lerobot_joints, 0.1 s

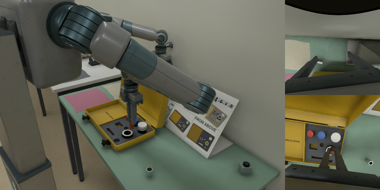R joints 51 34 -91 131 -130 94 -74, 354 -119 112, 0 -1 -100, -19 -98 1, 21. L joints 78 8 -95 58 83 -78 52, 723 29 176, 0 0 -100, 0 -100 0, 128. Torso joints 912. Base. Camera -258 -808 743, 62 63 -47, 71 -70 1
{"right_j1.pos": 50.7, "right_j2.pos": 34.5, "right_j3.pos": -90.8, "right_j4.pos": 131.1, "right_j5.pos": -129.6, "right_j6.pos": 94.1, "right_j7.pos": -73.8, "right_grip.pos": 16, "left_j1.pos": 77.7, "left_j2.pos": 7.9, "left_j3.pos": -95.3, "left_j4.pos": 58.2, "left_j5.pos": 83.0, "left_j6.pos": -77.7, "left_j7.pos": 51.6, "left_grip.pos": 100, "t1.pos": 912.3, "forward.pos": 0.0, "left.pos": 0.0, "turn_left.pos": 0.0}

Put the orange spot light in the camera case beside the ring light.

{"right_j1.pos": 50.8, "right_j2.pos": 26.8, "right_j3.pos": -90.7, "right_j4.pos": 125.7, "right_j5.pos": -129.3, "right_j6.pos": 95.4, "right_j7.pos": -72.0, "right_grip.pos": 0, "left_j1.pos": 77.7, "left_j2.pos": 7.9, "left_j3.pos": -95.3, "left_j4.pos": 58.2, "left_j5.pos": 83.0, "left_j6.pos": -77.7, "left_j7.pos": 51.7, "left_grip.pos": 100, "t1.pos": 912.3, "forward.pos": 0.0, "left.pos": 0.0, "turn_left.pos": 0.0}
